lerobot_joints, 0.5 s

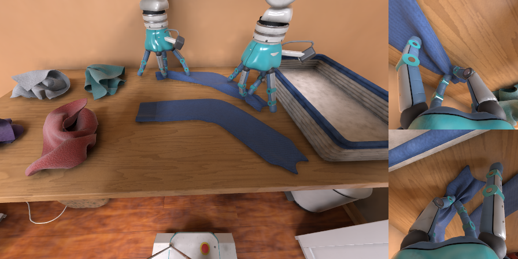R joints 68 37 -75 85 76 -79 -57, 486 -150 17, 1 0 -100, -48 88 0, 0, tips 0 -4 124, 82 0 119, 0 10 124, -82 0 119. L joints 79 7 -73 22 -96 77 -150, 597 96 16, 0 -1 -100, -100 -1 0, 0, tips 0 3 123, 76 0 121, 0 -11 123, -83 0 119. Torso joints 511. Base. Head 0 48. Camera 155 0 233, 67 0 -74, 0 -100 0
{"right_j1.pos": 67.9, "right_j2.pos": 36.7, "right_j3.pos": -74.9, "right_j4.pos": 84.9, "right_j5.pos": 76.0, "right_j6.pos": -79.4, "right_j7.pos": -57.2, "right_grip.pos": 0, "right_thumb_x.pos": 0.0, "right_thumb_y.pos": -3.9, "right_thumb_z.pos": 124.0, "right_index_x.pos": 82.3, "right_index_y.pos": 0.0, "right_index_z.pos": 119.3, "right_middle_x.pos": 0.0, "right_middle_y.pos": 9.8, "right_middle_z.pos": 123.9, "right_ring_x.pos": -82.2, "right_ring_y.pos": 0.0, "right_ring_z.pos": 119.3, "left_j1.pos": 78.6, "left_j2.pos": 6.7, "left_j3.pos": -73.5, "left_j4.pos": 22.3, "left_j5.pos": -96.3, "left_j6.pos": 76.8, "left_j7.pos": -150.0, "left_grip.pos": 0, "left_thumb_x.pos": 0.0, "left_thumb_y.pos": 3.2, "left_thumb_z.pos": 123.5, "left_index_x.pos": 75.6, "left_index_y.pos": 0.0, "left_index_z.pos": 121.5, "left_middle_x.pos": 0.0, "left_middle_y.pos": -10.6, "left_middle_z.pos": 123.4, "left_ring_x.pos": -82.6, "left_ring_y.pos": 0.0, "left_ring_z.pos": 119.1, "t1.pos": 511.3, "forward.pos": 0.0, "left.pos": 0.0, "turn_left.pos": 0.0, "pan.pos": 0.0, "tilt.pos": 48.0}

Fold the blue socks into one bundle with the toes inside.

{"right_j1.pos": 70.8, "right_j2.pos": 39.1, "right_j3.pos": -72.6, "right_j4.pos": 89.2, "right_j5.pos": 78.7, "right_j6.pos": -83.3, "right_j7.pos": -55.2, "right_grip.pos": 0, "right_thumb_x.pos": 0.0, "right_thumb_y.pos": 30.9, "right_thumb_z.pos": 90.1, "right_index_x.pos": 84.9, "right_index_y.pos": 0.0, "right_index_z.pos": 117.2, "right_middle_x.pos": 0.0, "right_middle_y.pos": -35.0, "right_middle_z.pos": 73.2, "right_ring_x.pos": -84.8, "right_ring_y.pos": 0.0, "right_ring_z.pos": 117.2, "left_j1.pos": 80.4, "left_j2.pos": 14.7, "left_j3.pos": -73.3, "left_j4.pos": 37.8, "left_j5.pos": -95.8, "left_j6.pos": 81.1, "left_j7.pos": -141.8, "left_grip.pos": 0, "left_thumb_x.pos": 0.0, "left_thumb_y.pos": -31.0, "left_thumb_z.pos": 90.1, "left_index_x.pos": 75.2, "left_index_y.pos": 0.0, "left_index_z.pos": 121.6, "left_middle_x.pos": 0.0, "left_middle_y.pos": 33.1, "left_middle_z.pos": 74.8, "left_ring_x.pos": -84.9, "left_ring_y.pos": 0.0, "left_ring_z.pos": 117.5, "t1.pos": 511.4, "forward.pos": -0.1, "left.pos": 0.0, "turn_left.pos": 0.0, "pan.pos": 0.1, "tilt.pos": 48.0}
